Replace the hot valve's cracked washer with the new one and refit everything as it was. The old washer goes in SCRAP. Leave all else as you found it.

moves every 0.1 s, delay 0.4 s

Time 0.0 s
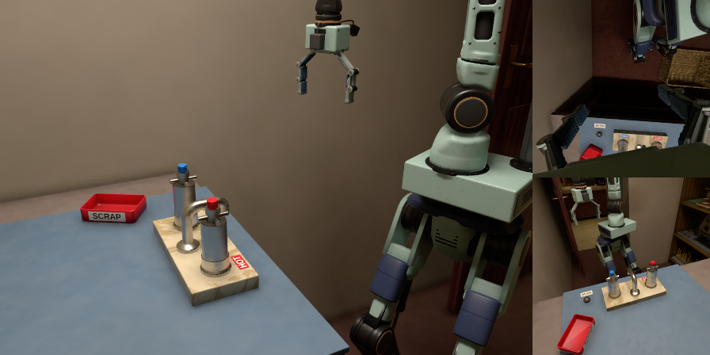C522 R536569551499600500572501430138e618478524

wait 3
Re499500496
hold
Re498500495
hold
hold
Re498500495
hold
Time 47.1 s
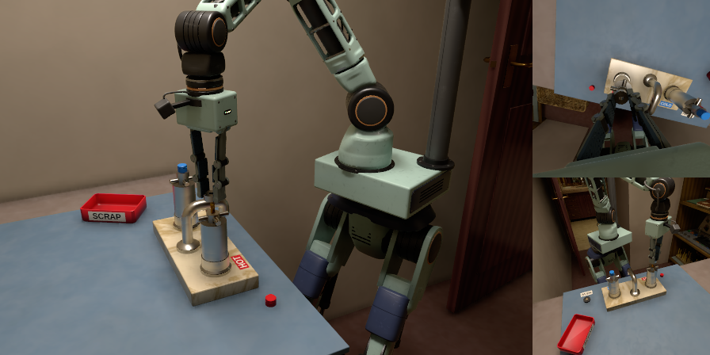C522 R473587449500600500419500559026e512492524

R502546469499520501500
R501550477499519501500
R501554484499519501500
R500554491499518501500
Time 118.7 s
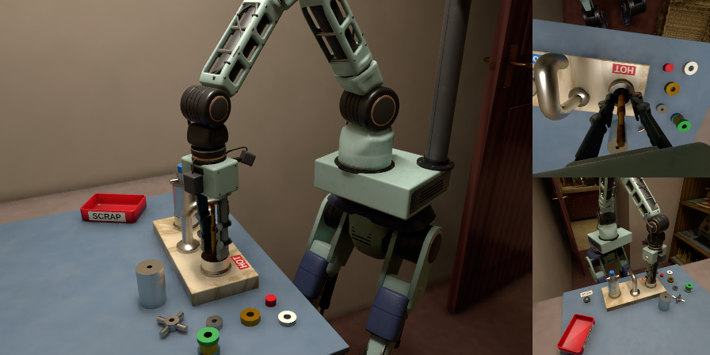C522 R472619452500600500574500433032e518493502

R500452500
R500442499
R500441499
R498446501
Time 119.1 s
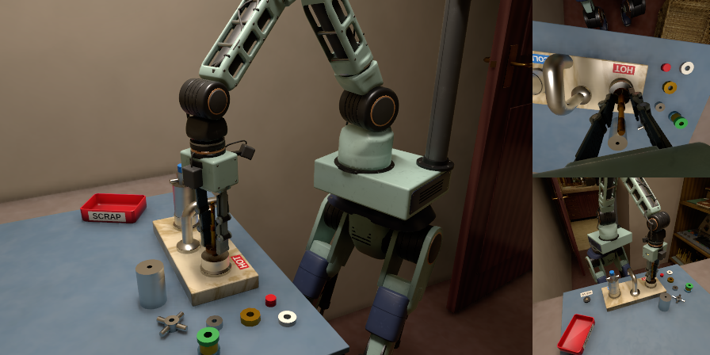C522 R472614452500600500574500433032e519492503

R490471512
R479483522500501499500
R470490531
R465494536500501499500
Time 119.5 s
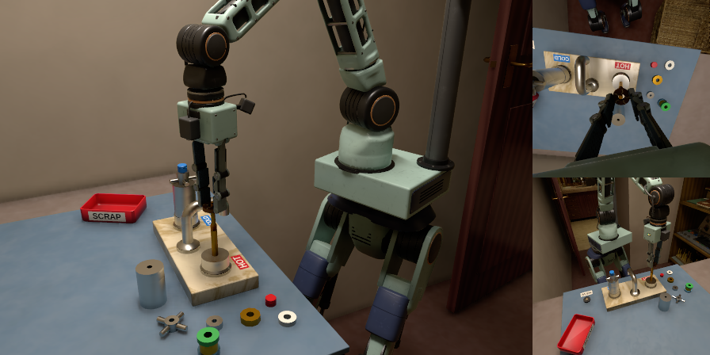C522 R473590451499600500574500433032e528486508

R462499539
R460501539501501500500
R462504539501502501500
R462506538
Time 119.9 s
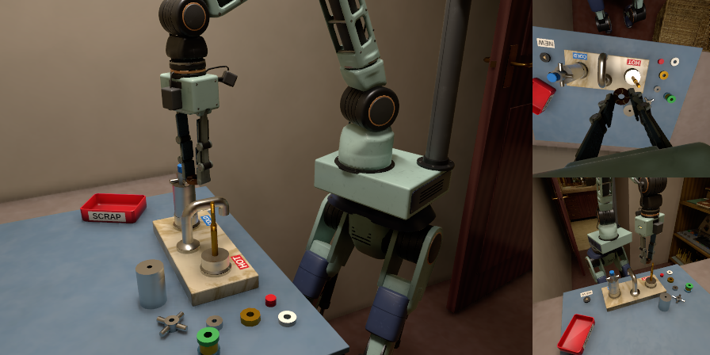C522 R464582460500600499573500432032e529485512

R462507538500501501500
R462509538e475512512
R462511538500501501500
R462512538
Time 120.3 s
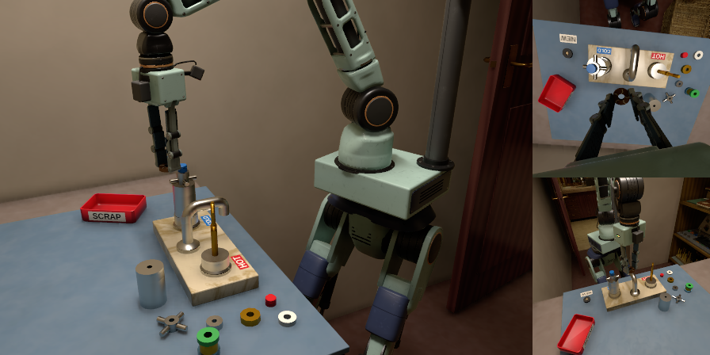C522 R445583479501600500572500430032e521488515

R464514536500501500500
R464517537
R464520536500501501500
R465522535500502501500
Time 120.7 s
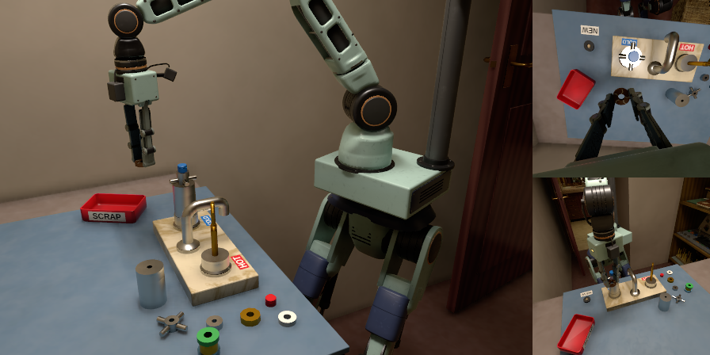C522 R430586493501600500571499430032e510494520

R466526533
R468530532
R472536527500501501500
R477540522
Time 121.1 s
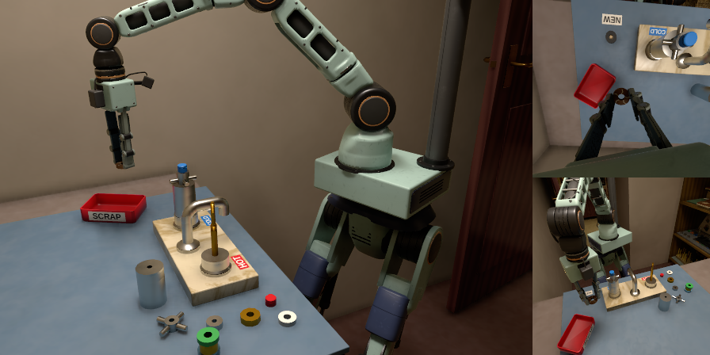C522 R414593509501600500570499429032e497504524

R485539515501501501500
R493532508
R497517502500501502500
hold
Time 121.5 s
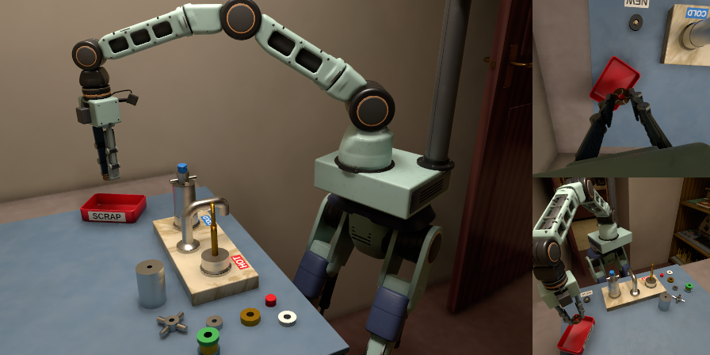C522 R400606523501600499569499428032e485519529

hold
hold
hold
hold
